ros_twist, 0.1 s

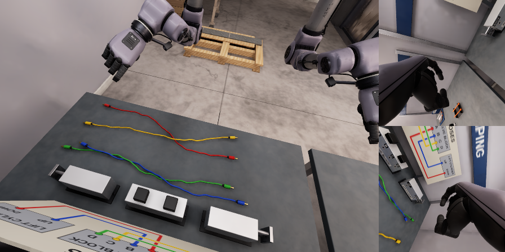R 433 -384 353, 16 -60 -79, 99 8 14, 11, tips 16 28 108, 22 65 110, 5 43 74, -11 40 66, -27 38 59. L 433 383 353, 16 59 -79, -99 8 -14, 11, tips 16 -28 109, 23 -65 109, 5 -43 74, -11 -40 66, -27 -38 60. Base. Camera 822 -80 700, -60 -8 -79, -24 97 9

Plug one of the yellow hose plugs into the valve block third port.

right_twist: {linear: {x: 0.000, y: 0.000, z: 0.000}, angular: {x: 0.00, y: 0.00, z: 0.00}}
right_gripper: {position: 0.011}
right_thumb: {thumb_x: 0.000, thumb_y: 0.000, thumb_z: 0.000}
right_index: {index_x: 0.000, index_y: 0.000, index_z: 0.000}
right_middle: {middle_x: 0.000, middle_y: 0.000, middle_z: 0.000}
right_ring: {ring_x: 0.000, ring_y: 0.000, ring_z: 0.000}
right_little: {little_x: 0.000, little_y: 0.000, little_z: 0.000}
left_twist: {linear: {x: 0.000, y: 0.000, z: 0.000}, angular: {x: 0.00, y: 0.00, z: 0.00}}
left_gripper: {position: 0.011}
left_thumb: {thumb_x: 0.000, thumb_y: 0.000, thumb_z: 0.000}
left_index: {index_x: 0.000, index_y: 0.000, index_z: 0.000}
left_middle: {middle_x: 0.000, middle_y: 0.000, middle_z: 0.000}
left_ring: {ring_x: 0.000, ring_y: 0.000, ring_z: 0.000}
left_little: {little_x: 0.000, little_y: 0.000, little_z: 0.000}
cmd_vel: {linear: {x: 0.127, y: -0.090}, angular: {z: 0.00}}
